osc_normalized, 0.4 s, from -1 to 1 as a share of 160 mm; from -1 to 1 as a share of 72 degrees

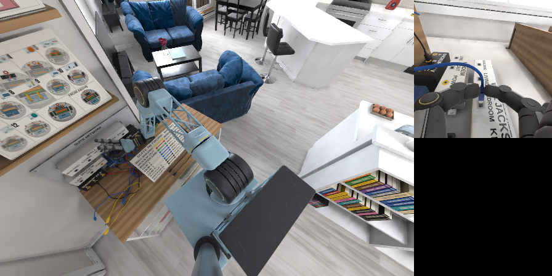R 719 398 1078, 8 99 9, -2 -9 100, 4, tips 0 -17 158, 30 126 155, 0 11 160, -30 126 156. Base. Camera -7 158 1898, 41 -35 -84, -65 -76 0

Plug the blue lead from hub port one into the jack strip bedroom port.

[0.054, 0.013, 0.012, -0.001, 0.009, -0.029, 1.00, 0.000, 0.000, 0.000, 0.000, 0.000, 0.000, 0.000, 0.000, 0.000, 0.000, 0.000, 0.000, 0.000, 0.000, 0.000]
